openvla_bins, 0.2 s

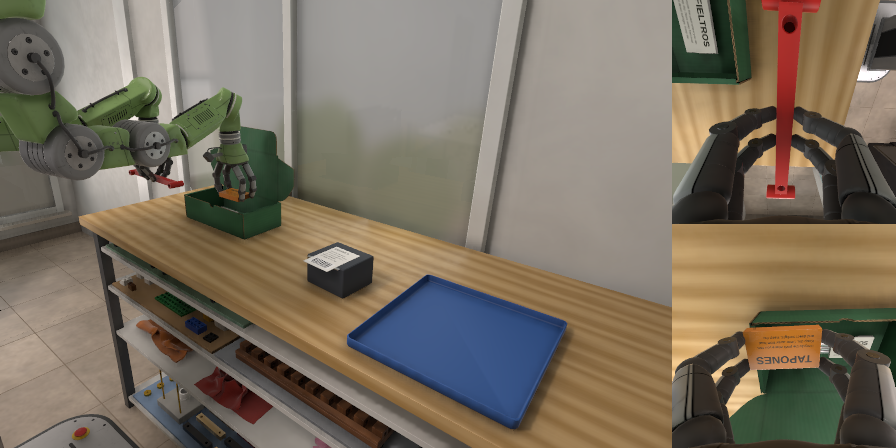R -299 -95 1265, 1 92 39, -79 -24 57, 79, tips 18 -49 147, 18 46 147, -18 47 147, -18 -48 147. L -576 -153 1350, -3 94 35, -61 26 -75, 13, tips 19 15 146, 18 -14 146, -18 -15 146, -18 15 146. Base. Camera 508, 3 -93 -36

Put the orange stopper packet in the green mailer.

134 122 163 125 129 130 130 128 128 128 128 128 128 128 128 128 128 128 128 127 122 144 128 128 128 0 128 128 128 128 128 128 128 128 128 128 128 128 128 128 128
